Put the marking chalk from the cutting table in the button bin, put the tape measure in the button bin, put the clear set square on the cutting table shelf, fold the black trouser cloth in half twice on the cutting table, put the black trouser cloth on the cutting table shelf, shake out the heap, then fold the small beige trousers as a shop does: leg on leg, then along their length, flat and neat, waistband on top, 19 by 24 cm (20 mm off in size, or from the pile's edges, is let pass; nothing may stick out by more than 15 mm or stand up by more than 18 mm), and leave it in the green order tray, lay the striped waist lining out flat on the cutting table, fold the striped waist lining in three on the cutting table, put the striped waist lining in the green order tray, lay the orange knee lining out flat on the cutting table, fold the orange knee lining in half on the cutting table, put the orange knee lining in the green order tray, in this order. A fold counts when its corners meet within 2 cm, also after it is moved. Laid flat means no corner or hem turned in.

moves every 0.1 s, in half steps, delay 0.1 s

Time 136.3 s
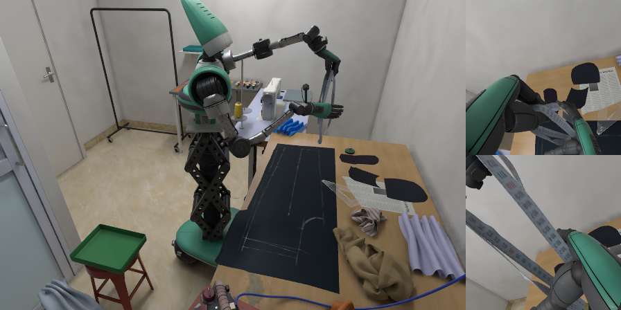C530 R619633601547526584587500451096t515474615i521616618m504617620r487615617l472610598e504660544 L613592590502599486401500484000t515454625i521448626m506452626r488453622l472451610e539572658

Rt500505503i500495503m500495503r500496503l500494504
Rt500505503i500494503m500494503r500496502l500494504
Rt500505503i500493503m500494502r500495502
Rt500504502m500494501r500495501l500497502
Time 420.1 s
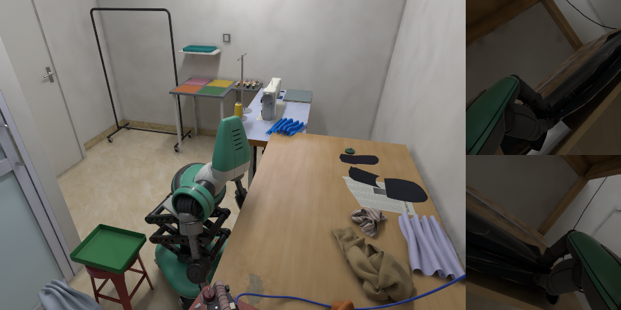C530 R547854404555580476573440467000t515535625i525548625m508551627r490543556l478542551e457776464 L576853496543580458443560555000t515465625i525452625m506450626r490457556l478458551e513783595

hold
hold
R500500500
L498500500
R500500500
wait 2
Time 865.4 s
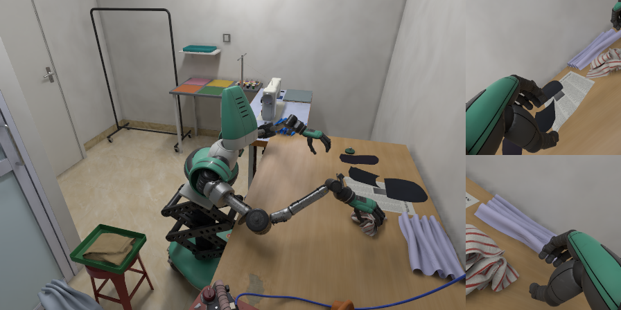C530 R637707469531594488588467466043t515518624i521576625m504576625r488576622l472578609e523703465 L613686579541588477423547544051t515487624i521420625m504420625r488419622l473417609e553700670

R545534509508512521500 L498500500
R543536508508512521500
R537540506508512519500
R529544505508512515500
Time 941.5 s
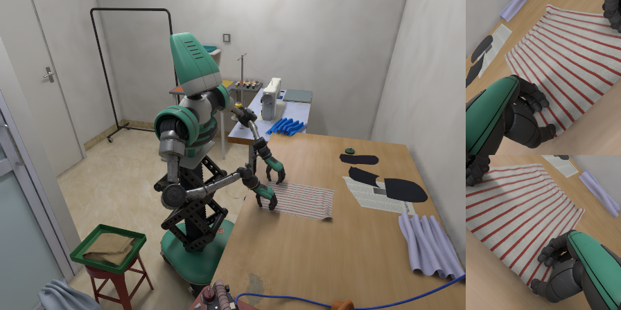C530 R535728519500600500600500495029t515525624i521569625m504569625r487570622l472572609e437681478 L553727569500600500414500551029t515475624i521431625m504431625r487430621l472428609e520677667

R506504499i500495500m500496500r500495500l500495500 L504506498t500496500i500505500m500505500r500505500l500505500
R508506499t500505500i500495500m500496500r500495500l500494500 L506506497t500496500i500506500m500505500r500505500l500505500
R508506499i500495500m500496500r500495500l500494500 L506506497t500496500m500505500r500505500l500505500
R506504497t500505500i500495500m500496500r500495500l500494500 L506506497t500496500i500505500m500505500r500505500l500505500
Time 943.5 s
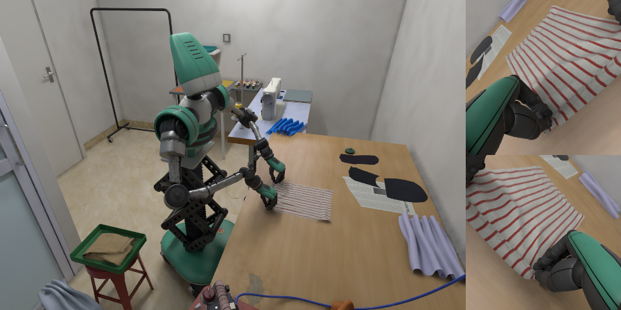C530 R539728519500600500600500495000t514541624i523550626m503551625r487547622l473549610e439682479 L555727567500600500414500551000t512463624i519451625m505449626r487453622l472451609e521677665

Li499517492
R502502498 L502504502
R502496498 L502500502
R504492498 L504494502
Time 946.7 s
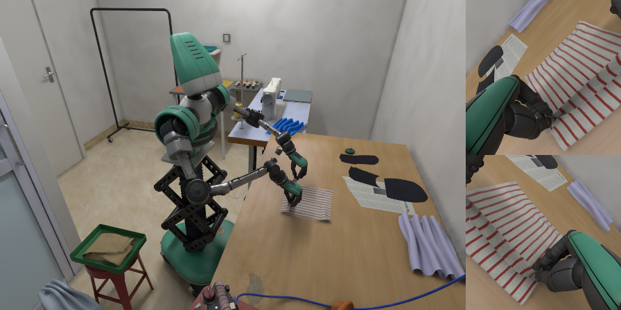C530 R565716510499600501600501495000t514541624i523549625m504552625r487547622l473549610e461679483 L582715560499600500414499551000t513462624i521450626m504449626r487453622l472451609e531672652

R525528491 L524528495
R521528492 L522528496
R515524494 L516524498502500498500
R510518495 L510520499
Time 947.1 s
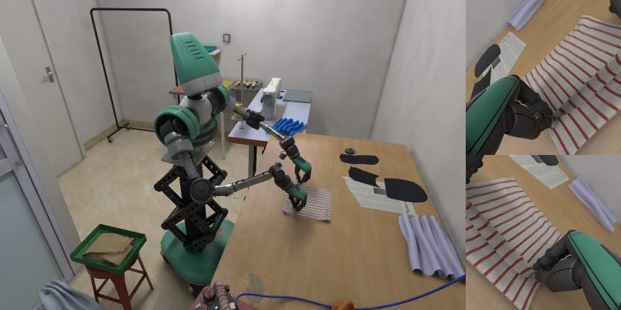C530 R570722509499600500600501495000t514541624i523549625m504552625r487547622l473549610e465680486 L588721558499600500414499551000t513462624i521450626m504449626r487453622l472451609e531673649

R504510498
L502504502
hold
hold
R496502500 L498502502500500500500
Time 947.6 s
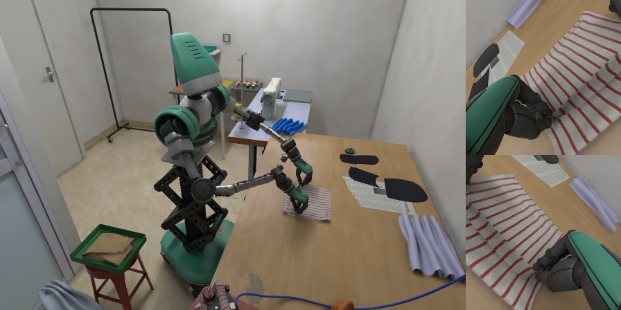C530 R572724508500600500600500495000t514541624i523549625m504552625r487547622l473549610e466680487 L589723558500600500414500551000t513462624i521450626m504449626r487453622l472451609e531673648

R492502501 L496502502
R488500501 L492500503
R484500504 L488500505
R482500504 L488500505
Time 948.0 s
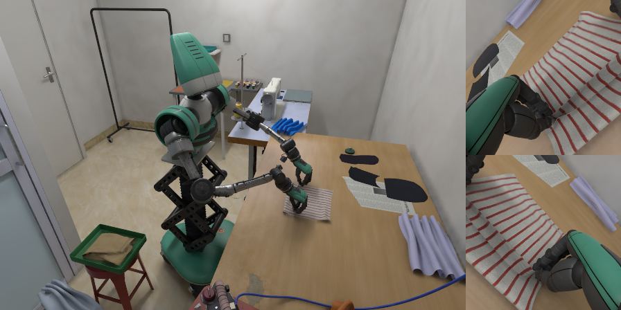C530 R571724509500600500600500495000t514541624i523549625m504552625r487547622l473549610e464680487 L588723558500600500414500551000t513462624i521450626m504449626r487453622l472451609e531674648

R482502504 L490500503
R486500501 L492500503
R490500501 L494500503
L496500502
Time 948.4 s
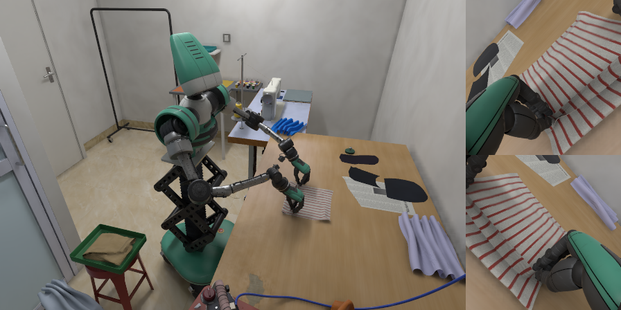C530 R567724510500600500600500495000t514541624i523549625m504552625r487547622l473549610e462681486 L586723559500600500414500551000t513462624i521450626m504449626r487453622l472451609e530674649

hold
L500500500
hold
Rt505528487i496484493
R502500498t503518492i497492496m500498498r500506501l498505500 L502498500t505480492i499509496m500502498r500494501l499494501
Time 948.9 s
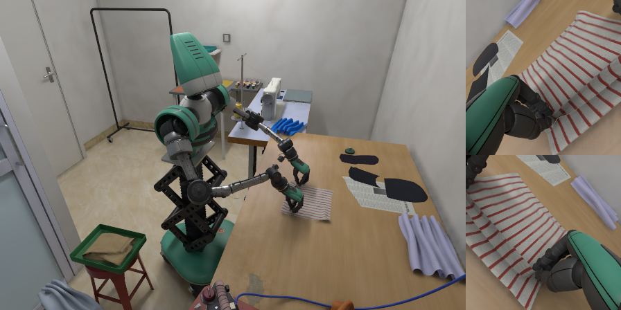C530 R567724510500600500600500495000t514541624i523549625m504552625r487547622l473549610e461681485 L586723559500600500414500551000t513462624i521450626m504449626r487453622l472451609e530674650

R504498498t502498498i499509501m499510500r500513501l498511501 L504498500t503499498i500493500m500490499r500487501l498487501
Rt502484501i500517501m500517501r499521500l499518500 L506496499t502513500i500487499m500487499r500476502l499481500
R504498498t503482500i499520500m500516500r500516500l500516500 Lt502517501i501482501m500483500r500484499l500484500
Rt501483501i499517499r501508499l501509499 L502496498i501484500r500490499l501491499
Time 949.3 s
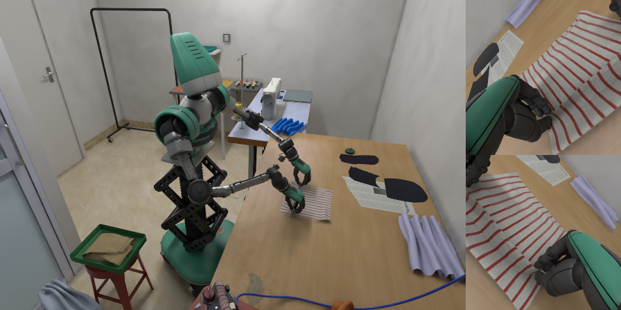C530 R567724509500600500600500495012t515534624i521559627m504564626r487563622l471563610e462681486 L586723559500600500414500551011t515466624i520442625m504439625r487436623l471436610e530674649

Rt500493500i500508498r501505499l501507499 Lt500507500i500491500m500494500r500497498l502494499
R500498502m500501500 Lt500501500i500498499m500499500
hold
Rt500501500 Ll500499500
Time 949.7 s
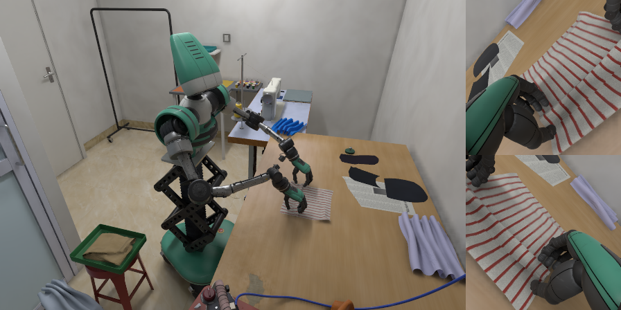C530 R568724509500600500600500495032t515523624i521570625m504570625r488570621l472572609e462681486 L587723559500600500414500551032t515477624i521430625m504430625r487430621l473428609e530674649

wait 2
R502490498 L502492500
R504480498 L506480499
R510466495 L512466499
R511460493 L514460499
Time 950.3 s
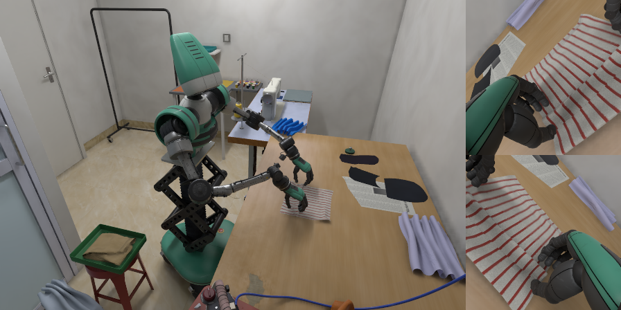C530 R568721509500600500600500495031t515524624i521570625m504570625r488570621l472572609e463680485 L587720558500600500414500551031t515476625i521430625m504430625r487430621l473428609e531673649

R515458488500502496500 L516458500498500498500e512480501
R517458486499506494500 L518460502497498494500
R516458484499510492500 L521460504495498492500
R516462484499510490500 L519462504495498492500
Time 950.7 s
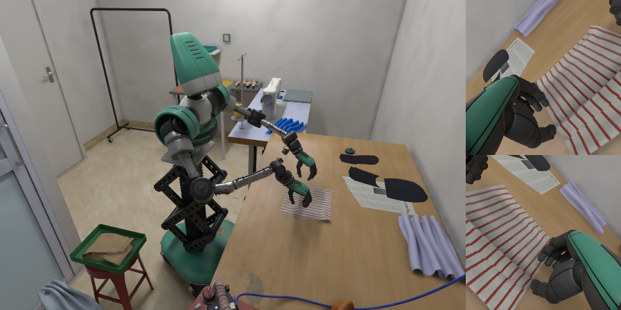C530 R572712506503600500600497492031t515524624i521570625m504570625r488570621l472572609e465678485 L591711558502600499414503550031t515476625i521430625m504430625r487430621l473428609e533670649

R515468486499508490500 L517468504495498492500
R511478489499506494500 L512478503497498494500
R506488495 L506488501500500496500
hold
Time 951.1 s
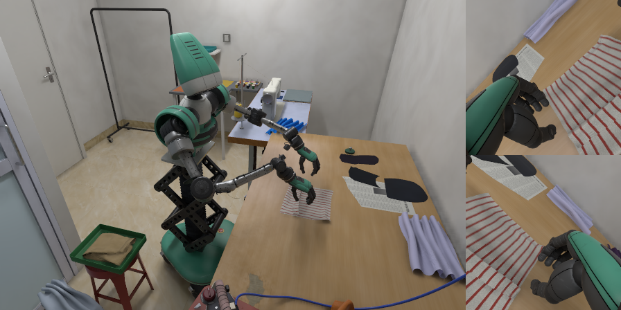C530 R575706504508600499599492487031t515524624i521570625m504570625r488570621l472572609e466677484 L595705559507600496413508549031t515476625i521430625m504430625r487430621l473428609e533668650

hold
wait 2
R494504503t500502500i500499500m500498500r500498500l500497500 L494504501t500497500i500502500m500503500r500502500l500503500
R491510507t500505500i500497500m500495500r500496500l500495500 L488510501500500502500t500494500i500504500m500505500r500504500l500505500
R487516509500502502500r500496500l500495500 L482516502500500504500m500505500r500504500l500505500
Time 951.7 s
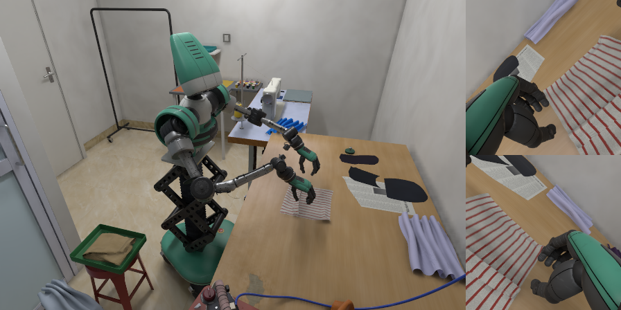C530 R574707504508600499599492487030t515525624i521570625m504569625r488569621l472571609e466677484 L594706559507600496414508549029t515475625i521431625m504432625r487431621l472429609e533668650

R483518512500502504500t500504500i500497500m500495500r500496500l500495500 L476518503502502504500t500495500i500504500m500505500r500504500l500505500
R481520514500502504500t500504500i500497500m500495500r500496500l500495500 L474520505502502504500t500495500i500504500m500505500r500504500l500505500
R481522514500500504500i500497500m500495500r500496500l500495500 L476520505502500504500i500504500m500505500r500504500l500505500
R483520514501500506500t500503500i500497500m500495500r500496500l500495500 L476520505502500504500t500495500i500504500m500505500r500504500l500505500
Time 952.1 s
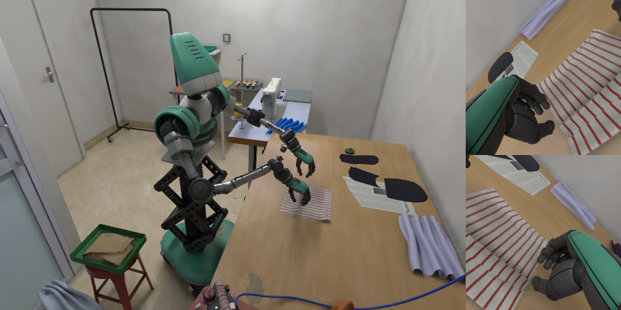C530 R571711507506600499599494486019t515530624i521566625m504562625r488564621l472564609e464679485 L589710560505600497414505550016t515468625i521436625m504438625r487436621l472436609e532670652

R483520512t500503500i500497500m500495500r500496500l500495500e494502497 L474520503502502504500t500495500i500504500m500505500r500504500l500505500
R483522514500502504500t500504500i500497500m500496500r500496500 L476522503502502504500i500504500r500504500
R483524512500502504500t500504500i500497500m500497500r500496500 L480524502t500497500i500504500r500504500
R487526509t500504500i500497500r500497500 L484526502500500502500t500498499i500501500
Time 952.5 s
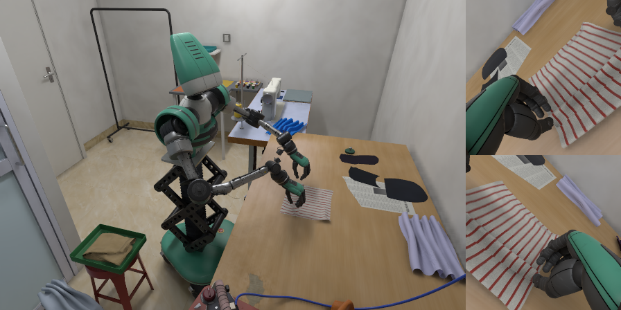C530 R567716510502600499599498485011t515534624i521562625m504557625r488559621l472559609e462680485 L584715560502600499414502551006t515463625i521441625m504444625r487441621l472441609e531672653

R492528505i500497500r500498500 L488530501t500492497i500503499m500502499
R494532505i500497500 L492532501t500499500i500501500m500501500
R494532505i500497500 L492532501t500502501i500502500e496504502
R494524505 L494524501m500499501
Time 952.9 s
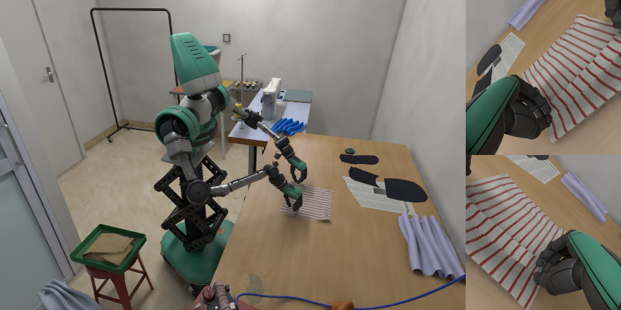C530 R565722511502600500599498485005t516537624i521559625m504556625r488557621l472559609e460682486 L582721561501600499414502551000t515459623i521443625m504445625r487443621l472441609e529674654

R496518502t500505499i500499500m500499500 L496516500m500499500
R498510502t500501500m499500500
Rt500503499i500499500m500499500
Rt499498500m500501500
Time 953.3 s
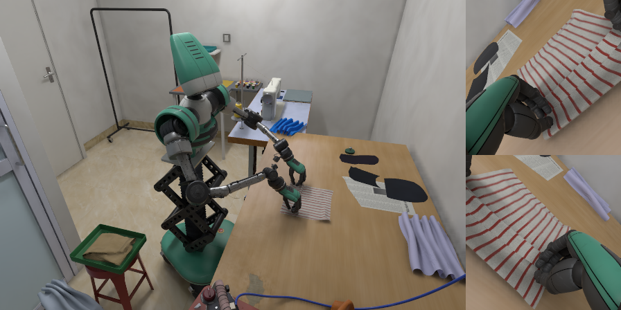C530 R565726511502600500599498485002t516540624i521557625m504555625r488557621l472559609e459683486 L581725561501600499414502551003t515462625i521444625m504444625r487443621l472441609e528675654

hold
L500500500
R496502500 L498502500
R494504501 L496506502
R492506503 L496506502
R494506503 L496506502
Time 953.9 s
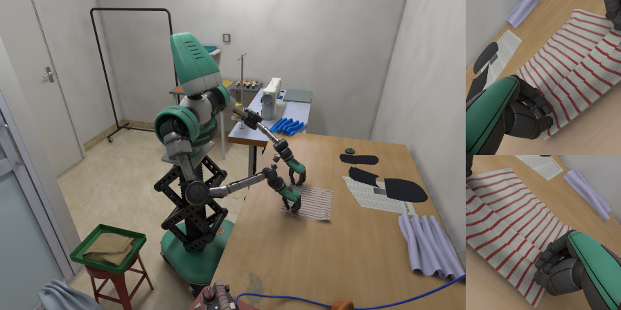C530 R564726512502600500599498485004t515538624i521556625m504556625r488557621l472559609e459683486 L581725561501600499414502551003t515462625i521444625m504444625r487443621l472441609e528675654

R496510500 L496508502
R498510500 L498510500
hold
R500502500t501503500i500499500m500499500r500496500l501495500
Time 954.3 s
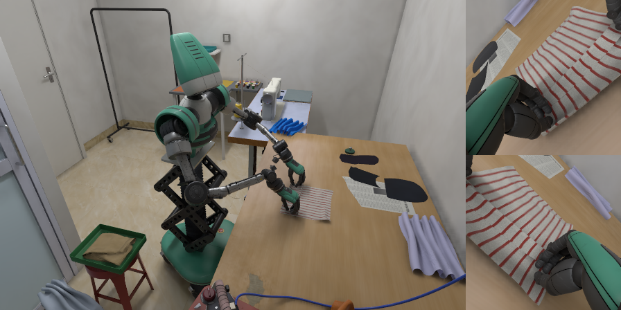C530 R563728512502600500599498485004t515538624i521556625m504556625r488557621l472559609e458684486 L580727561502600499414502551003t515462625i521444625m504444625r487443621l472441609e528675654

Rt501508498i500497499m500498499r500495500
Rt502513496i499494498m500496499
Rt501510497r500497500l500498500 Lt500501500i500499501l500499500
R502500500t500501499i500501500m500502500r499503501l499503501 L502504500t500507500i500494501m500493501r500494500l500494500
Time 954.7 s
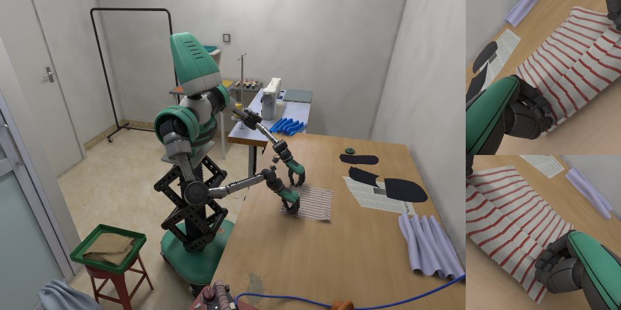C530 R563728512502600500599498485000t515544623i521554624m504554624r488552621l473554609e458684486 L580727561502600499414502551003t515462625i521444625m504444625r487443621l472441609e528675654

R504500498t500482503i500515502m500518502r499515502l497517503 L504504500t500514499i500488500m500485500r500491500l500489500
R508500497t500465503i500530502m500530502r499533501l498530502 L506504499t500522499i500482500m501482500r500486500l500489501
R508500497t500462502i500527502m500532501r500528500l500528500 L506504499t500529498i500475499m501477499r500484500l500484500
R506502499500500502500t500465499i500526498m500525499r501518499l503519497 L506504497t501533498i500472498m501472498r500481500l499481500
